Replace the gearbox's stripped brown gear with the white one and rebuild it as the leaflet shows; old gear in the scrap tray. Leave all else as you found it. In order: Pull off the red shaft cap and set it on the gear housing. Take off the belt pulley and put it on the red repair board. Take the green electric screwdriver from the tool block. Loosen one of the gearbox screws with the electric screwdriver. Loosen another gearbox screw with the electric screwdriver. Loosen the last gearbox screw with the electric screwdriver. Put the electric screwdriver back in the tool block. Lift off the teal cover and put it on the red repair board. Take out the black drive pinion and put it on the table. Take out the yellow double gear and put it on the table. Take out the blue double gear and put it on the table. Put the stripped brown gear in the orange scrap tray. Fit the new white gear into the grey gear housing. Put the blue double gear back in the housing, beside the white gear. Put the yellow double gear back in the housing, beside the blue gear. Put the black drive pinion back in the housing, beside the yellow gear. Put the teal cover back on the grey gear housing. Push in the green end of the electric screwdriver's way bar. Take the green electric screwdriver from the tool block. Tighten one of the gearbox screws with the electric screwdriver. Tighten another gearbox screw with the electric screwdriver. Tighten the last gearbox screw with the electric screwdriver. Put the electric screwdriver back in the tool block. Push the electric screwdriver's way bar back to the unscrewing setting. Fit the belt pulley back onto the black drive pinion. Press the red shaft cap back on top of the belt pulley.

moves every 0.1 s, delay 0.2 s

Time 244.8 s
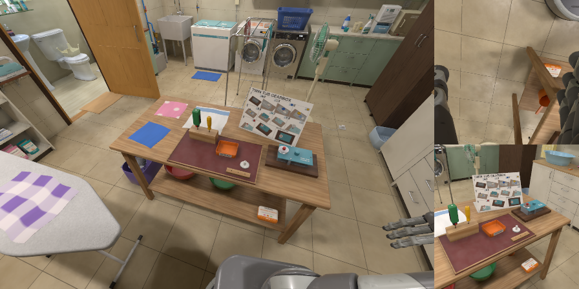C545 R685677306500600500401500515152t500408676i530590678m500590678r470590678e617557256

hold
B504500503
B513500511
B525501522
R499501504 B537501533
B548502541
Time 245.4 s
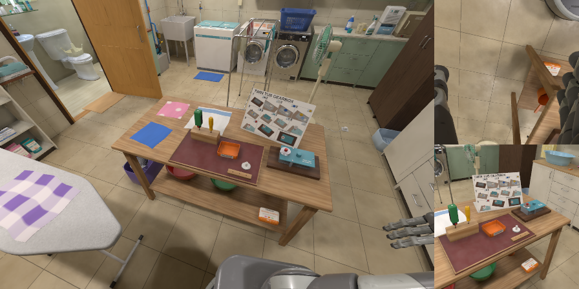C545 R686677307500600500401500515152t500408676i530590678m500590678r470590678e617557255

B555502548
B560503552
B562503554
R499499501 B562503554
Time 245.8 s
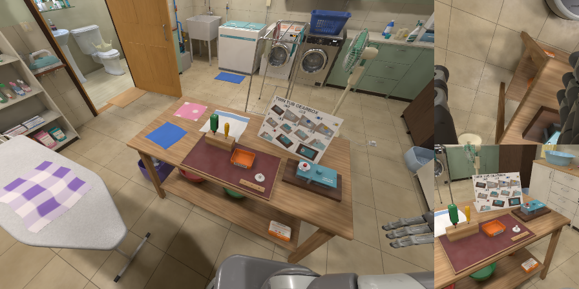C545 R685677307500600500401500515152t500408676i530590678m500590678r470590678e617557252

B559503551
B553502546
B545502538
B535501530
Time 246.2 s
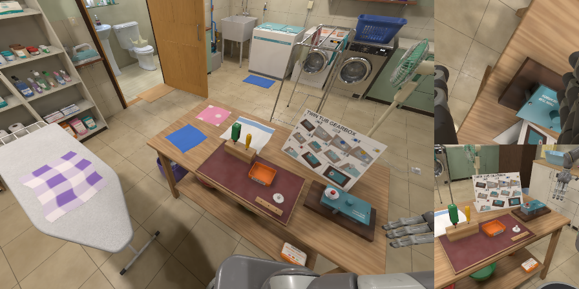C545 R685677307500600500401500515152t500408676i530590678m500590678r470590678e617557252

R500499498 B523501519
B510500508
R501499496
R501500497
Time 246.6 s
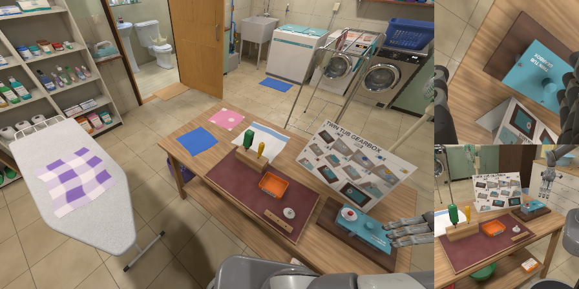C545 R685677306500600499401500515152t500408676i530590678m500590678r470590678e617557255

hold
hold
hold
hold
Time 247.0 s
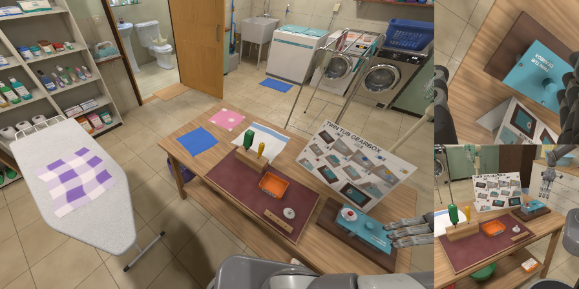C545 R686677306500600500401500515152t500408676i530590678m500590678r470590678e617557256

hold
hold
Ri500505498r500505498
Ri500516492r500516492
Ri500522488r500522488
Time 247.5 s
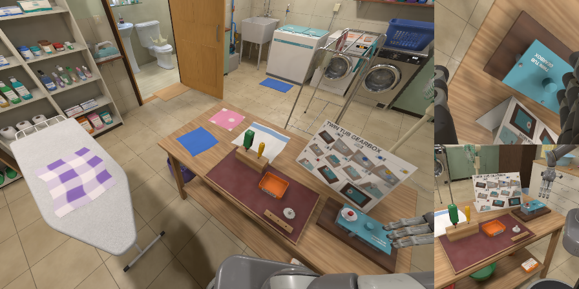C545 R686677306500600500401500515152t500408676i530590678m500590678r470590678e617557256

Ri500523486r500523486
Ri500516489r500516489
Ri500513490r500513490
Ri500509493r500509493
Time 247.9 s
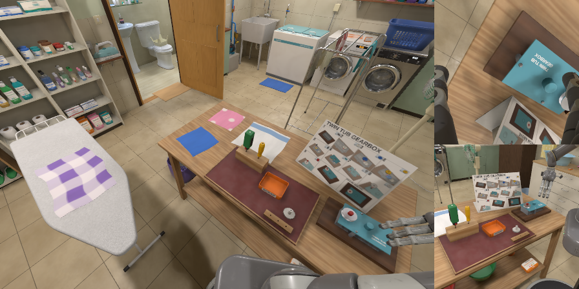C545 R686677306500600500401500515152t500407676i530613666m500590678r470613666e617557256

hold
R499500500500501500500t500504500m500497500
R496501503500507500500t500512500m500489500
R492501507500513500500m500488500
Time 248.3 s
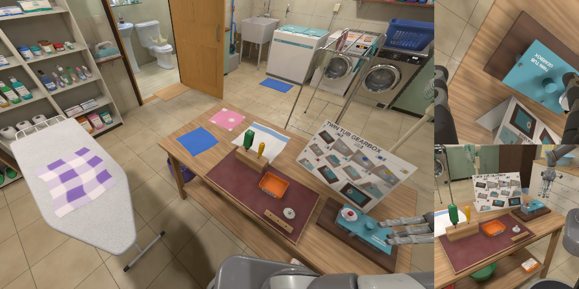C545 R686677306500600500401500515152t500407676i530624657m500590678r470624657e617557256

R489502509500516500500t500510499m500489499
R489502509500517500500t500508499m500490499
R490502508500517500500t500507500m500489500
R489502508500517500500t500507500m500488500
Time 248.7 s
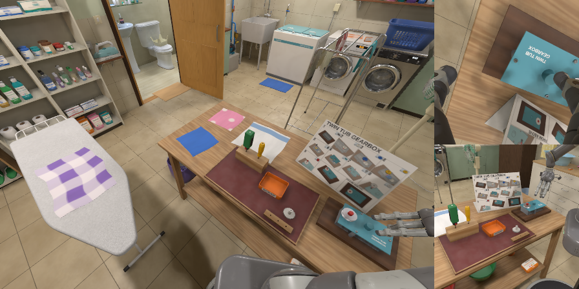C545 R682678309500600500406500534133t500420676i530624657m500576678r470624657e616555259

R489501509500517500500t500507500m500488500
R489501509500517500500t500507500m500488500
R489502509500517500500t500508500m500488500
R490502508500517500500t500508500m500488500
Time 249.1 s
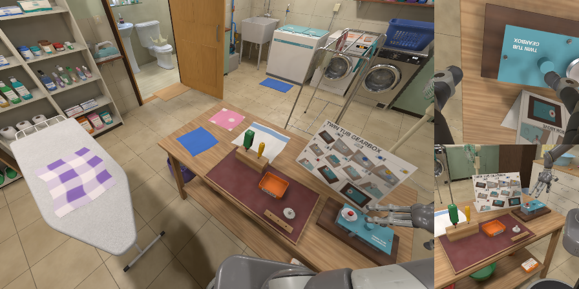C545 R677679313500600500419500558111t500428676i530624657m500562678r470624657e614553263

R489502508500517500500t500509500m500488498
R489502509500517500500t500509500m500488492
R489502509500517500500t500510500m500488487
R489502508500517500500t500510500m500488485
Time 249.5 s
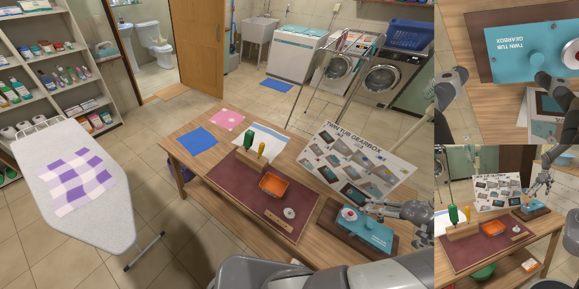C545 R673680317500600500437500578088t500436676i530624657m500548677r470624657e611551267

R489502508500517500500t500510499m500489489
R490502509500517500500t500509498m500489494
R489502509500517500500t500511491m500491498
R489502508500516500500t500512487m500494500
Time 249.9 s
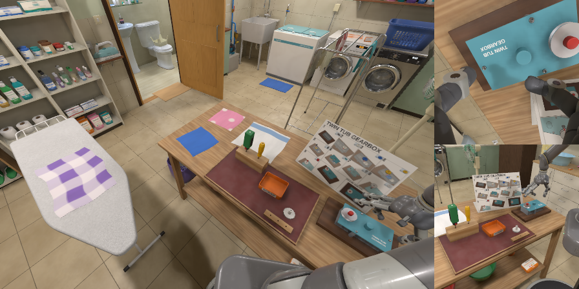C545 R668681320500600500460500592062t500447676i530624657m500532661r470624657e609550271

R489502508500516500500t500512484m500496500
R490502508500517500500t500512488
R489502509501517500500t500509494m500499500
R489502509500517500500t500507498e496498505
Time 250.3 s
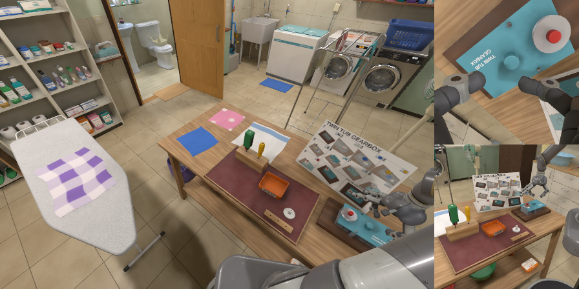C545 R664682324500600500482500598041t500461664i530624657m500525660r470624657e606548275

R489501508500517500500t500506500e496499506
R489502509500517500500t500505501
R489502509500517500500
R490502508500517500500
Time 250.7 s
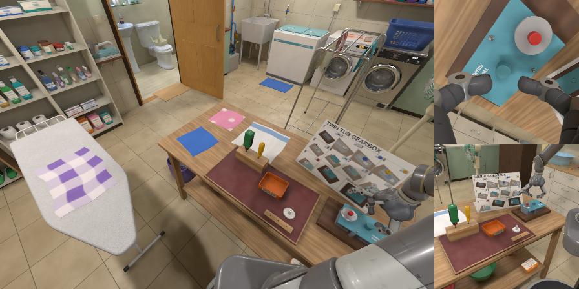C545 R658682328500600500512500599030t500471657i530624657m500524660r470624657e604547278

R490502508500517500500t500501500
R489502508500517500500
R489502509500517500500
R490502509500517500500
